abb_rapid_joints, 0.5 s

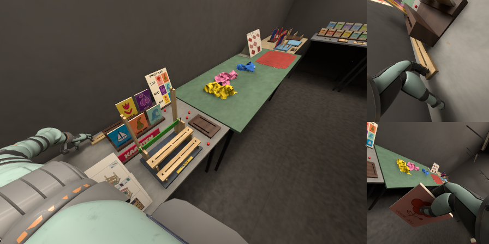R joints 132 103 -106 114 119 -67 41, 450 -330 499, 16 5 -99, 95 25 17, 3, tips 13 31 105, 21 46 106, 6 47 105. L joints -20 72 -5 44 143 -42 -76, 166 781 31, -11 26 -96, -99 1 12, 75, tips 12 5 105, 20 -82 106, 6 -83 105. Torso joints 330. Base. Head 28 44. Camera 87 38 661, 60 34 -73, 47 -88 -2
T_ROB_R: MoveAbsJ [131.5,103.4,-105.8,113.6,118.8,-66.5,40.9], vmax, fine, tool0;
T_ROB_R: g_MoveTo 3.0;
T_ROB_R: Set_thumb [13.2,31.0,105.1];
T_ROB_R: Set_index [20.7,46.0,106.0];
T_ROB_R: Set_middle [5.5,47.3,105.2];
T_ROB_L: MoveAbsJ [-20.2,71.8,-5.2,44.1,142.9,-42.0,-75.9], vmax, fine, tool0;
T_ROB_L: g_MoveTo 75.0;
T_ROB_L: Set_thumb [12.5,5.0,104.8];
T_ROB_L: Set_index [19.7,-82.0,105.8];
T_ROB_L: Set_middle [5.8,-83.2,105.2];
Set_torso [329.9];
Set_base [0.0,0.0,0.0];
Set_head [28.0,44.2];

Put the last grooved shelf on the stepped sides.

T_ROB_R: MoveAbsJ [131.5,103.3,-105.8,113.7,118.7,-66.6,41.1], vmax, fine, tool0;
T_ROB_R: g_MoveTo 0.0;
T_ROB_R: Set_thumb [14.3,35.8,103.9];
T_ROB_R: Set_index [20.0,43.5,105.2];
T_ROB_R: Set_middle [5.3,46.4,104.8];
T_ROB_L: MoveAbsJ [-24.7,67.2,5.5,38.5,141.7,-49.8,-81.1], vmax, fine, tool0;
T_ROB_L: g_MoveTo 71.6;
T_ROB_L: Set_thumb [12.6,4.3,104.8];
T_ROB_L: Set_index [20.3,-75.7,106.5];
Set_base [0.0,0.1,0.0];
Set_head [27.9,44.2];
